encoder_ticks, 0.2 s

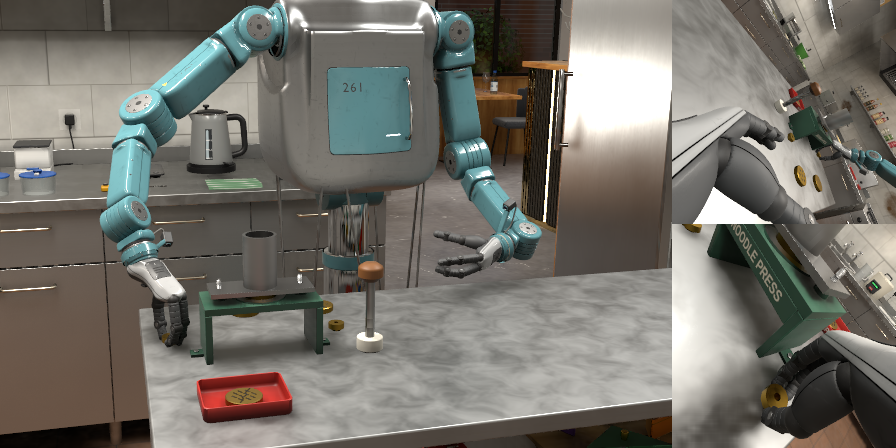R joints 14 56 -33 55 109 -34 -64, 402 -516 16, 0 0 -100, 93 36 0, 20, tips 14 28 125, 22 65 126, 4 62 125. L joints 3 8 -4 63 101 -77 -6, 326 69 97, -37 -92 13, -87 39 31, 96, tips 15 12 123, 21 -106 124, 4 -106 125. Torso joints 514. Base. Camera 1804 -780 556, -90 37 -23, 38 92 1
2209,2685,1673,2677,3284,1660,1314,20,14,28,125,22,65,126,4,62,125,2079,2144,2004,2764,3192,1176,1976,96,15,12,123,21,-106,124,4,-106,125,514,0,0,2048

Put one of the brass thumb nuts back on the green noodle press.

2208,2688,1672,2680,3284,1661,1318,6,16,40,122,21,54,123,4,58,124,2079,2144,2004,2764,3192,1176,1976,96,15,12,123,21,-106,124,4,-106,125,514,0,0,2048
